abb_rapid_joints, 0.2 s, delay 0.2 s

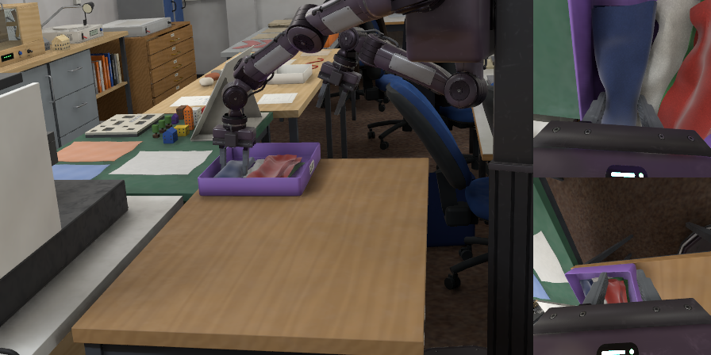R joints -3 -9 3 118 2 -94 73, 486 -195 146, 35 13 -93, -92 -15 -37, 47. L joints 74 -12 -145 18 -49 35 72, 643 86 21, 8 3 -100, -95 -31 -8, 49. Torso joints 832. Base. Camera -524 1799 618, 50 -81 -29, -86 -51 -7
T_ROB_R: MoveAbsJ [-3.3,-9.2,2.9,117.8,2.3,-93.7,72.9], vmax, fine, tool0;
T_ROB_R: g_MoveTo 46.7;
T_ROB_L: MoveAbsJ [74.0,-12.1,-144.9,17.9,-48.8,34.5,72.0], vmax, fine, tool0;
T_ROB_L: g_MoveTo 49.4;
Set_torso [831.5];
Set_base [0.0,0.0,0.0];

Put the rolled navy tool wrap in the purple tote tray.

T_ROB_L: MoveAbsJ [74.2,-12.1,-144.1,18.5,-49.4,33.8,71.7], vmax, fine, tool0;
T_ROB_L: g_MoveTo 61.4;
Set_base [-0.2,0.1,0.0];
